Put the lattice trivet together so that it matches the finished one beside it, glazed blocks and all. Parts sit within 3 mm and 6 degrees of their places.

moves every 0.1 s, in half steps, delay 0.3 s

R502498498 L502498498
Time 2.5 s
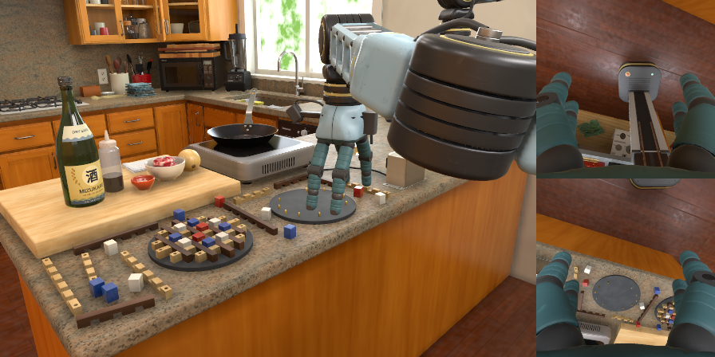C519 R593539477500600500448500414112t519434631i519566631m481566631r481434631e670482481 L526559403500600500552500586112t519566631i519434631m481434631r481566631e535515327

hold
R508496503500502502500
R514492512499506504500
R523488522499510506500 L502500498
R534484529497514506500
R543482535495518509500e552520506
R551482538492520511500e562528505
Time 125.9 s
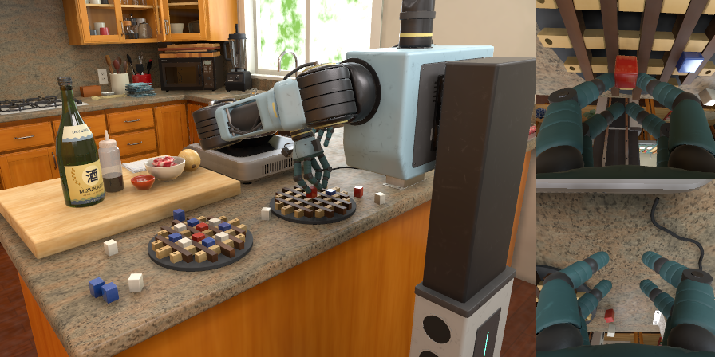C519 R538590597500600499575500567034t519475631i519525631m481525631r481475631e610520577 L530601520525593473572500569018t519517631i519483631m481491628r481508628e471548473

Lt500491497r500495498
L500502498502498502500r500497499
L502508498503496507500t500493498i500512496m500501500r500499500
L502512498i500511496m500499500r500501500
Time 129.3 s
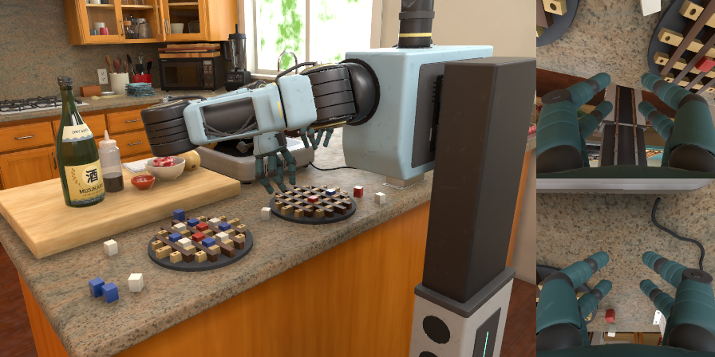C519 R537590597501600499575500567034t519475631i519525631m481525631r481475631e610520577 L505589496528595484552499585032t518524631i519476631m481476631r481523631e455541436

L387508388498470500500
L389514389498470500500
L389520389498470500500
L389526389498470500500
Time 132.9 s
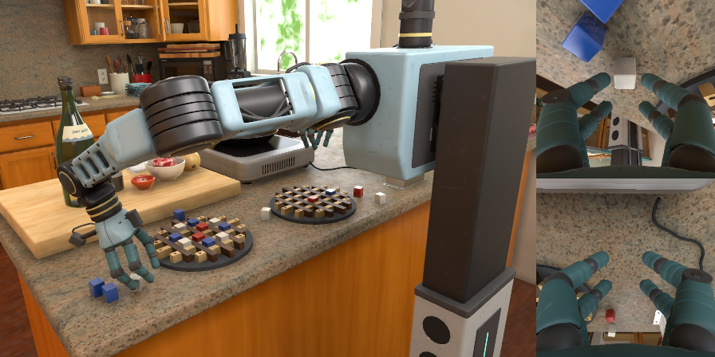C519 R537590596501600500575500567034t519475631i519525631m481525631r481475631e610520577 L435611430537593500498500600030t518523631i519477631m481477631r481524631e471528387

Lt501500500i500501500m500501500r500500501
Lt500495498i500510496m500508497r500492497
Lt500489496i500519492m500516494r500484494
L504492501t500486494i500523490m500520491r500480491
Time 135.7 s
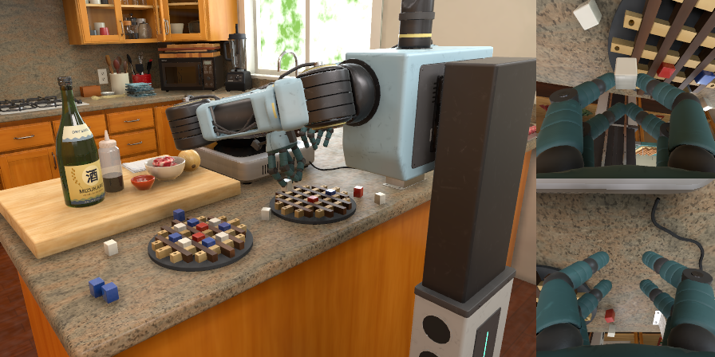C519 R538590597501600500575500567034t519475631i519525631m481525631r481475631e610520577 L515593516528593477560502580017t518517630i519483631m481494627r481506627e461544458

L581536583502518498500t500493498i501511496m500498501r500501501
L553534554502512498500t500494498i501510497r500502501
L528522526i501509497m500498501
Lt500495499i501508498m500497501r500503501
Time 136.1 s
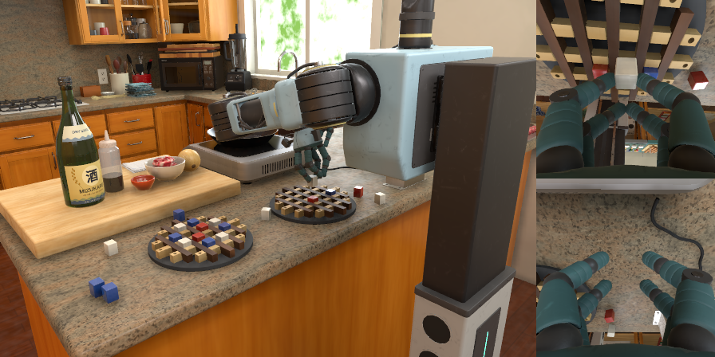C519 R538590597501600499575500567034t519475631i519525631m481525631r481475631e610520577 L531597534526593473570501572017t518517631i519483631m481493628r481508628e478545482

hold
hold
L500498498502500500500i501508497m500498500r500502500
L501500496502500502500t500496499i501507498m500498501r500502501
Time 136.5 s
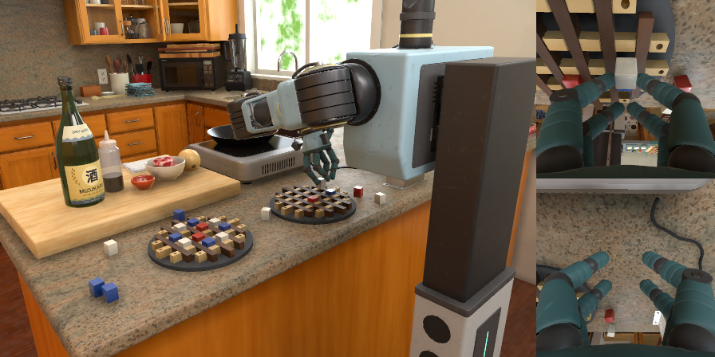C519 R538590597500600499575500567034t519475631i519525631m481525631r481475631e610520577 L538601541525593472574500568018t518517631i519483632m481491629r481510629e488546488

L501504494503500505500i501506498m500497501r500502501
L501510494503498507500m500498501
L499512496
L501512496
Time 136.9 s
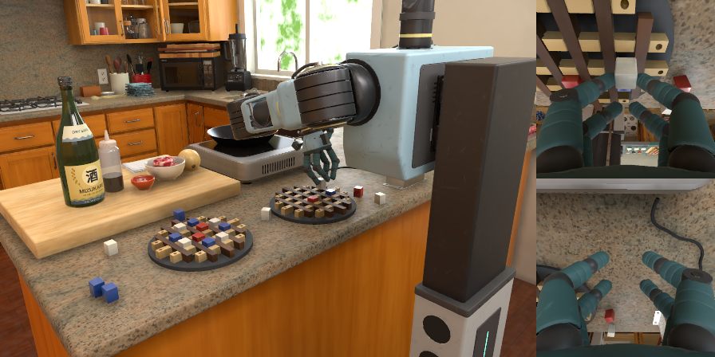C519 R538590597500600499575500567034t519475631i519525631m481525631r481475631e610520577 L538601541525593473573500568018t518517631i519483632m481489629r481512629e488546488

L501512496502500500500
L501514496
L498514498
L498514498
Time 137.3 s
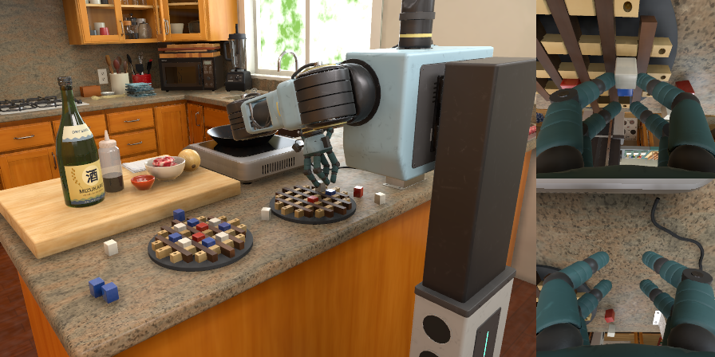C519 R538590597500600499575500567034t519475631i519525631m481525631r481475631e610520577 L538604541523594474573501568018t518517631i519483632m481487630r481513630e487547488

L500512498t500497499r500501500
L501508496m500499500
hold
Lt500496499i500507498m500501500r500499500
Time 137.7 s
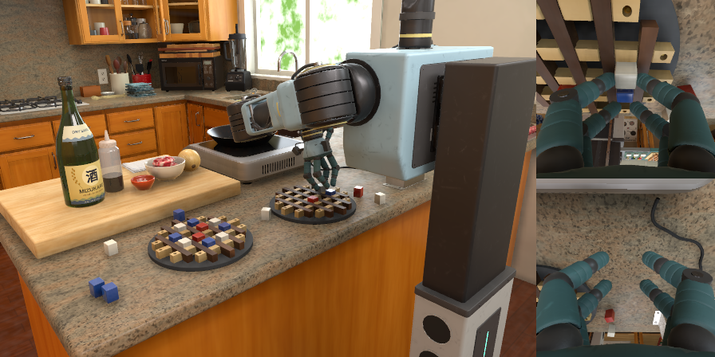C519 R538590597500600499575500567034t519475631i519525631m481525631r481475631e610520577 L538606541523594475573501568018t518517631i519483632m481487630r481513630e488548488

Lt500494498i500509497m500503499r500497499
Li500510497m500504499r500496499
Lt500495498i500508497r500498499
Lt500498499i500503499m500499500r500501500
L500498498t500501500i500499500m500497501r500503501
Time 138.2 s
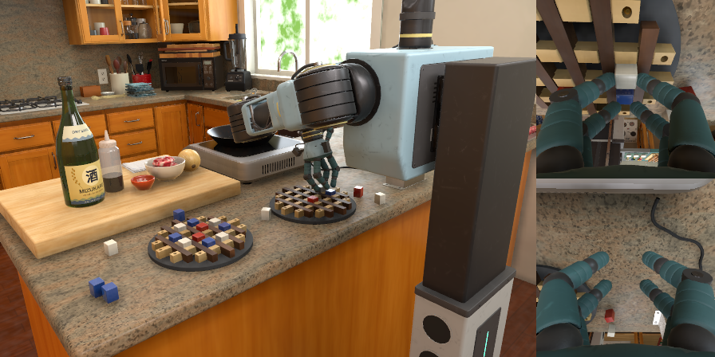C519 R538590597500600499575500567034t519475631i519525631m481525631r481475631e610520577 L538607541522594475573501568018t518518631i519483631m481487630r481513630e488548488

L500496498t500503500i500497500m500494501r500505501
L500494498t500505500i500495500m500493500r500507500
L499480496t500507500i500493500m500491501r500509501
L499464496t500504500i500495500m500492501r500508501
L484442487500494502500m500494501r500506501
